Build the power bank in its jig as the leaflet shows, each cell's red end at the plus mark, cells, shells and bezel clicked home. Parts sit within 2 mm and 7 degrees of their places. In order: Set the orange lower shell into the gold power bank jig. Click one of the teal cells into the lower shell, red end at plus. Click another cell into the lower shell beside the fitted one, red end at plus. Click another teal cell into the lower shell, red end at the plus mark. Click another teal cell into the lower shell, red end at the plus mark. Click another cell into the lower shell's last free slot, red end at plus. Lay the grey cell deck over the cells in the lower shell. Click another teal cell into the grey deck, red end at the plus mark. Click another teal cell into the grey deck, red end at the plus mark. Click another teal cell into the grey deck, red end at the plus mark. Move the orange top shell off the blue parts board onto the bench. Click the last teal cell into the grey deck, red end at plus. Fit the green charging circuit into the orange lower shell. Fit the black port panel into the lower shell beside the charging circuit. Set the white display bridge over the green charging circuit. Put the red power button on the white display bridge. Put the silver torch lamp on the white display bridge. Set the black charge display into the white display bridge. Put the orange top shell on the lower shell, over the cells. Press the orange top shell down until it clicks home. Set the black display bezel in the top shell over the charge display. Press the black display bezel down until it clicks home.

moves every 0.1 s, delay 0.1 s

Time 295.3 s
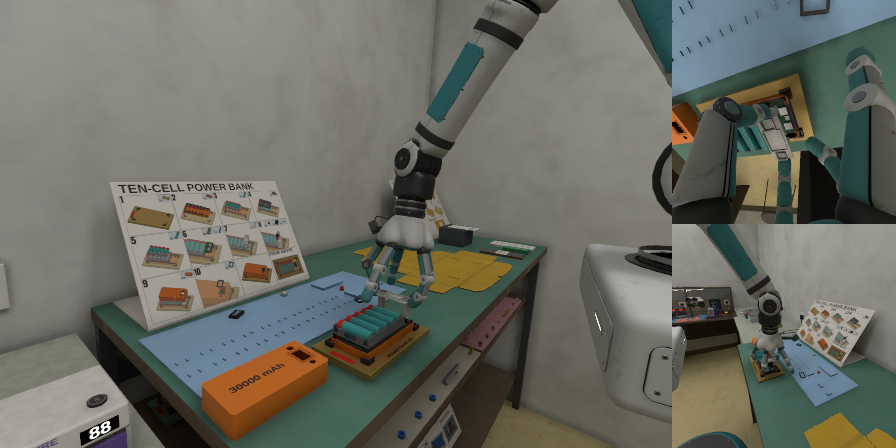C509 R532557402488598487592506462063t500461647i600467640m522530646r476535647l400467639e582415365

hold
hold
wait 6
R501500501
hold
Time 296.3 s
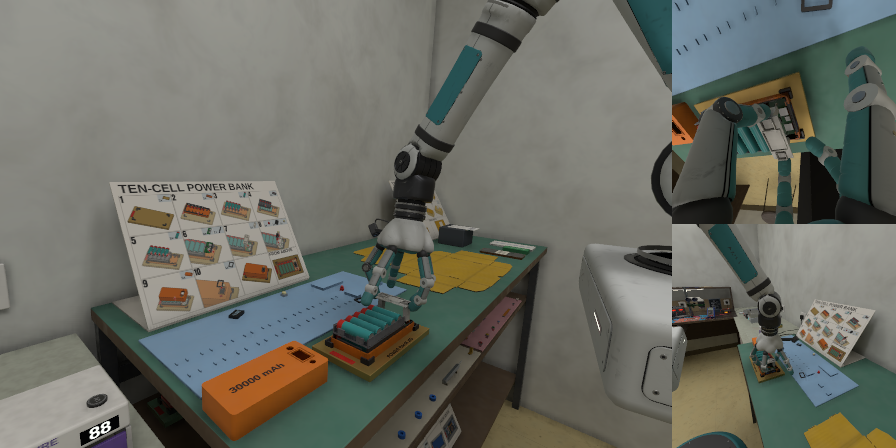C509 R532558402488598486592506462063t500461647i600467640m522530646r476535647l400467639e582415366

hold
hold
R500502500
R499504501500499500500
R500505501
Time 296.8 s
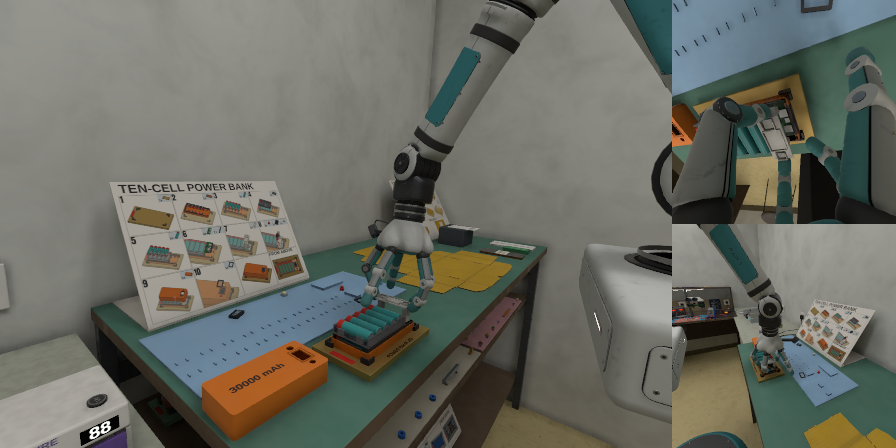C509 R531559402489598486593506463063t500461647i600467640m522530646r476535647l400467639e581416367

R501505501
R501506500
R501505500
R501503500
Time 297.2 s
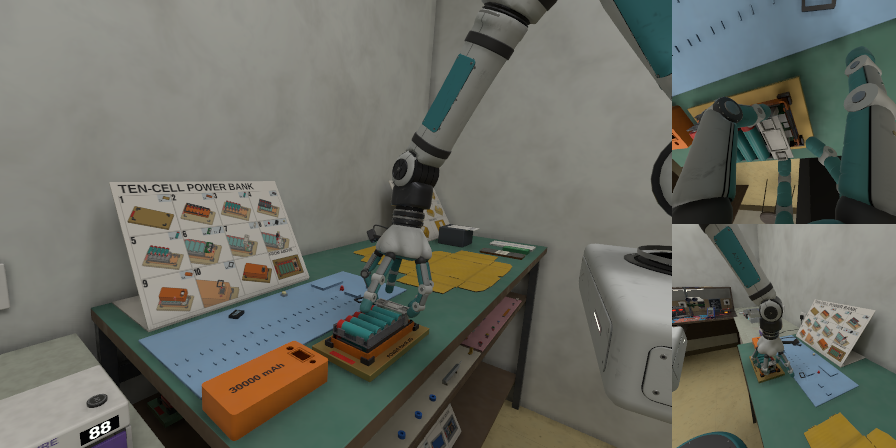C509 R531562402489598486593506463063t500461647i600467640m522530646r475535646l400467639e579417368

hold
hold
Rt500503499r501496499
Rt500501500r500498500
Rt500499500r500501500
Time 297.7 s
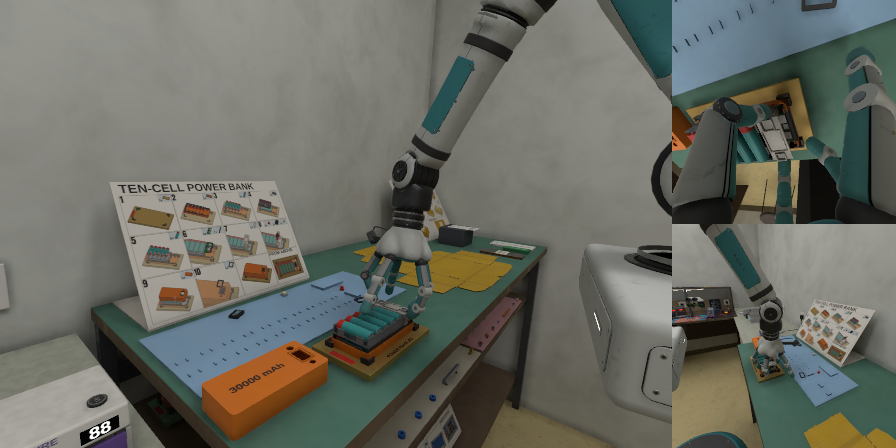C509 R531562402489598486593506463063t500461647i600467640m522530646r475535646l400467639e579417368

Rm501501500
Rt500499500r500501500
Rt500499500m501502500r499501500
Rt500497500m502503500r498502500
Rt500495500i504499497m504506500r497503500l496499497
Ri509497494l492497494
Ri510497492r499501500l490497492
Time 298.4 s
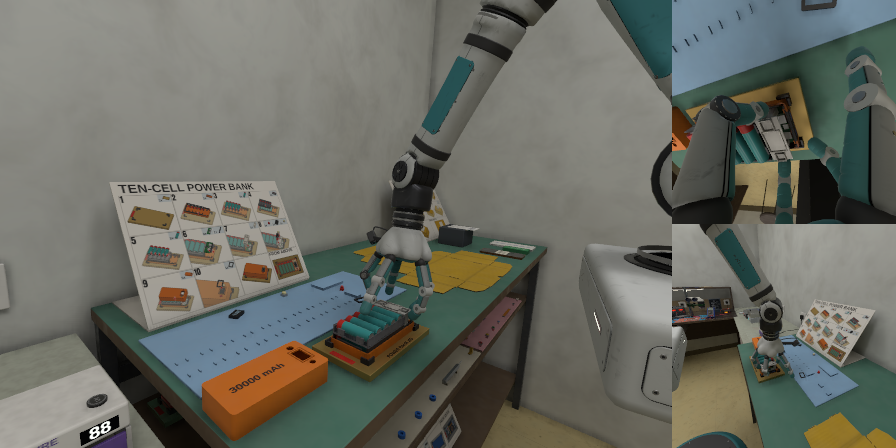C509 R531562402489598486593506463074t500455647i603466637m526535646r472539647l397466637e579417369

Ri509497493r500499500l492497493
Rr501498500l495498495
R501498500i503499497l497499497
R501492500i501500499
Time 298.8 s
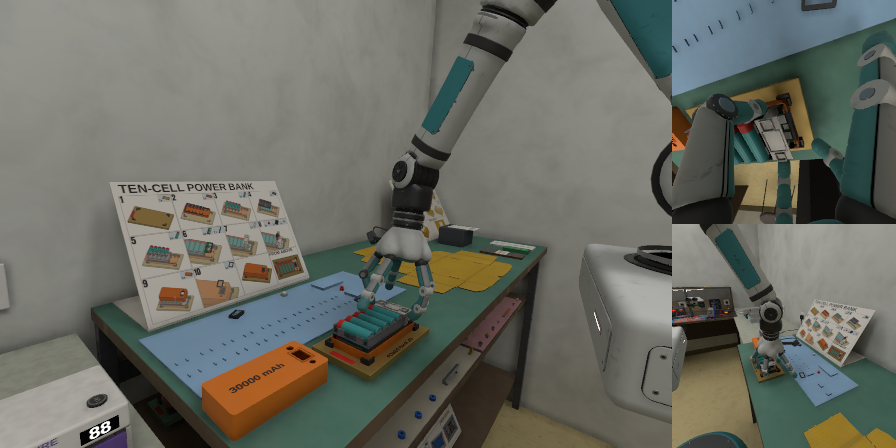C509 R531562402489598486593506463076t500454647i612463630m527536646r473538647l389464631e579417368

R501486500i501500499
R501485500l499500499
R501488499
R501493500
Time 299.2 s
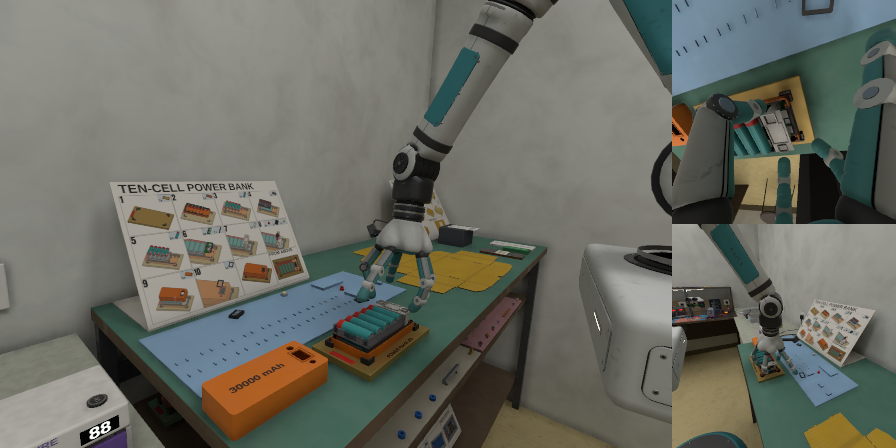C509 R531556402488598486593506463075t500454647i612463630m527536646r473537647l388464629e582415365

hold
hold
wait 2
Rt500498500m502503501r499502500
Rt500487503m508511503r492510503
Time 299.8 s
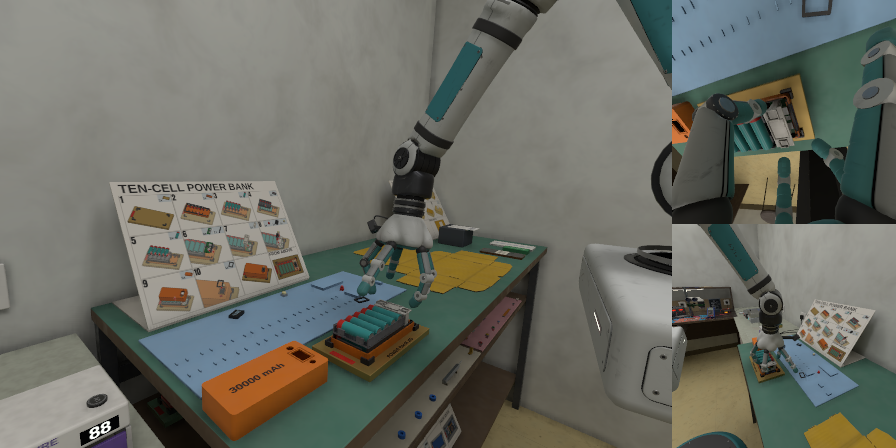C509 R531556402489598486593506463076t500454647i612463630m527537646r473538647l387463629e583414365

Rt500475503m516523503r483523503
Rt500464500m520527501r478530500
Rt500469497m519526497r481526497
Rt500479496
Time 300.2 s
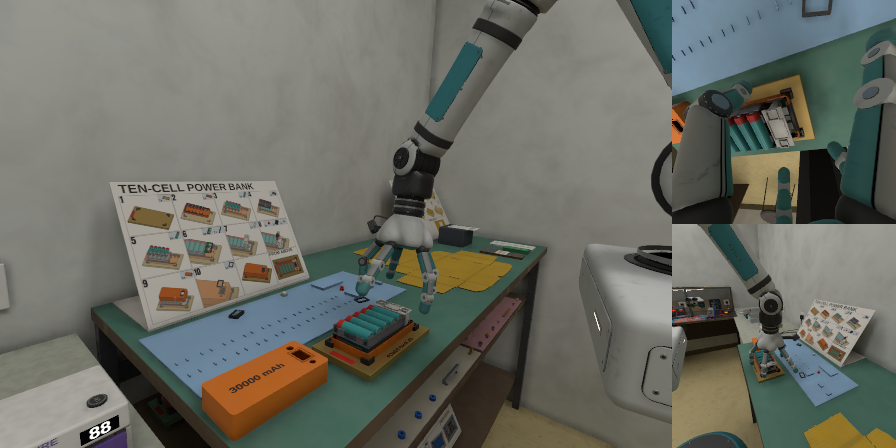C509 R531556402489598486593506463146t500418649i612463630m547564649r452566649l387463629e583414365

hold
Rt500497499m502503499
hold
Rt500501500
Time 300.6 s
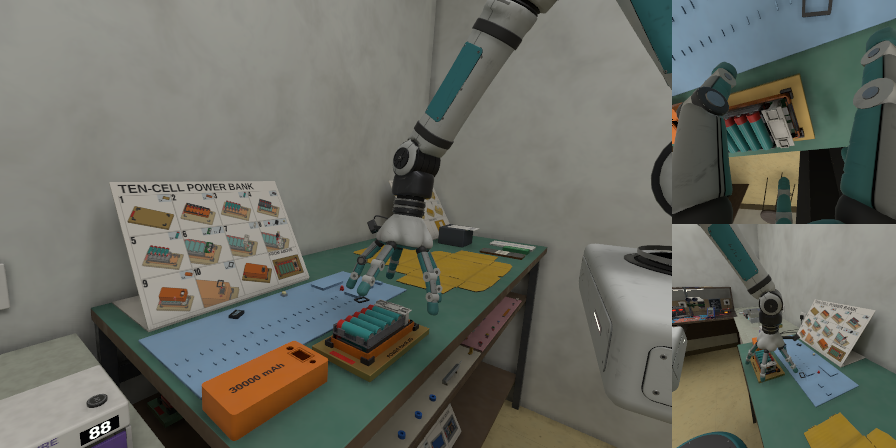C509 R531556402489598486593506463158t500409646i612463630m553573646r447573647l387463629e583414365

R501498500t500507500m497497500r502497500
R501496500t500511500m495494500r504494500
R501495500t500512500m494492500r506492500
R501494500t500510500m494491500r506492500
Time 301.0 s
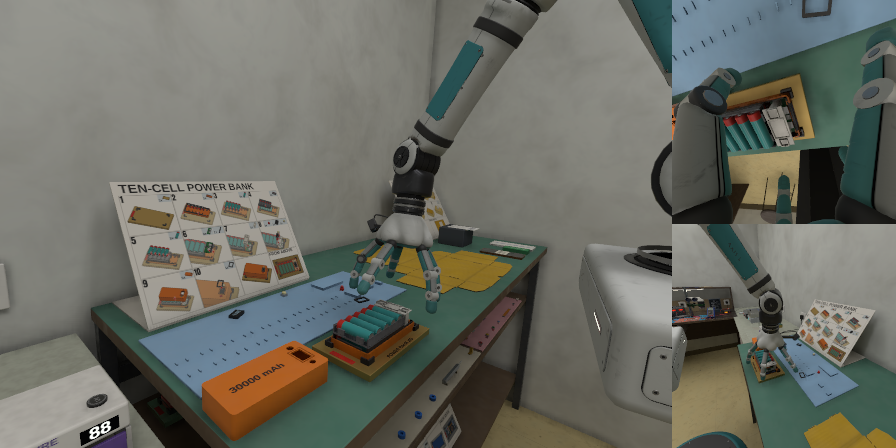C509 R531554402489598486593506463144t500422647i612463630m547565647r452566647l387463629e583414364

R500494501500498500500t500507500m494491500r506492500
R499495504501496499500t500505500m494491500r506492500
R498497506501494499500t500504500m494491500r506491500
R497498507500492500500t500505500m493491500r506491500
